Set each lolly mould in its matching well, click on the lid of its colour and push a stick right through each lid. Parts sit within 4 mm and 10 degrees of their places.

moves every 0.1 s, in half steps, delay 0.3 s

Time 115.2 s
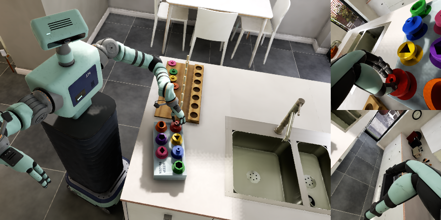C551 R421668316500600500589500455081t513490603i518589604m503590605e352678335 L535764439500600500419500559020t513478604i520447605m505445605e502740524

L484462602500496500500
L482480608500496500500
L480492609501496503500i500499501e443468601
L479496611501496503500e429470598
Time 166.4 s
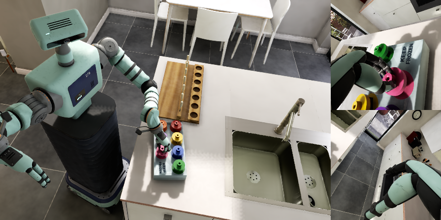C551 R421668316500600500589500455081t513490603i518589604m503590605e351678335 L515769398500600500422500563014t512474604i520449605m505447605e495748483

Lm500507498
hold
L503524503i499506498
L503518503t501493498i499503499m500504499
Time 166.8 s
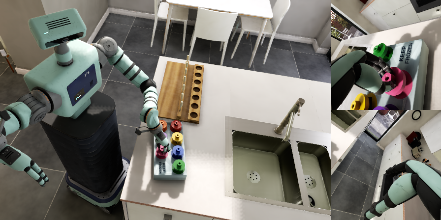C551 R420668316500600500589500455081t513490603i518589604m503590605e351678335 L515769398501600500422501563014t512474604i520449605m505446605e495749483

L503504503t499500500i500499500m499500500
L503498503t500501500m500499500
L501498503t500502500i500498500m500498500
L501482504t500502500i500498500m500498500
L499450510t500503500i500497500m500497500
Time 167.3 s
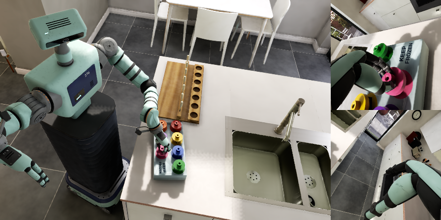C551 R420668316500600500589500455081t513490603i518589604m503590605e352678335 L515769398500600500422500563014t512474604i520449605m505446605e495749483

L505428529500498500500t500506500i500493500m500494500
L519428557500496500500t501505500i500493500m501495500
L529440582500494500500
L535458596500492500500t501502500
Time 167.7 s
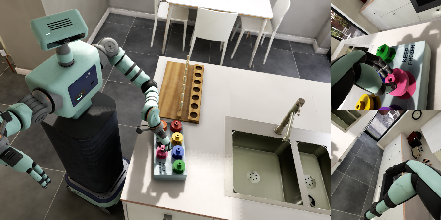C551 R421668316500600500589500455081t513490603i518589604m503590605e352678335 L516764398500600500422500563019t512477604i520446605m505444605e496747483

L537474603500492500500
L537484603500492500500
L536488605502492501500
L536490605502492501500
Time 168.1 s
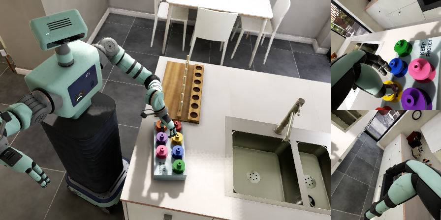C551 R421668316500600500589500455081t513490603i518589604m503590605e352678335 L521752414500600500419500559030t513481604i520440605m506439605e500746492

L536490605502490501500
L537490603500490500500e486498578
L537494601500492500500e480502571
L534498598502492501500e479500569
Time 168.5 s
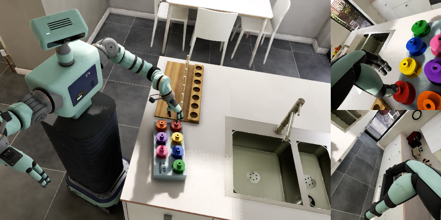C551 R421668316500600500589500455081t513490603i518589604m503590605e351678335 L530749436500600500416500555030t513482604i520439605m506439605e501746511

L532506591502492501500e474504563
L529514584501494498500e469510553
L523526569501494498500e465518541
L514540545e466524525
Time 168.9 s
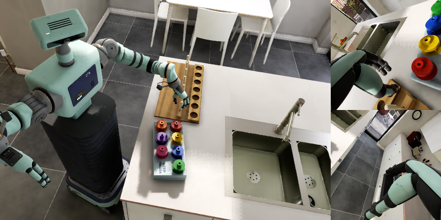C551 R421668316500600500589500455081t513490603i518589604m503590605e351678335 L538748458500600500413500549030t513482604i520439605m506439605e497745528

L508536526e475520511
L502518511e489510502
hold
hold
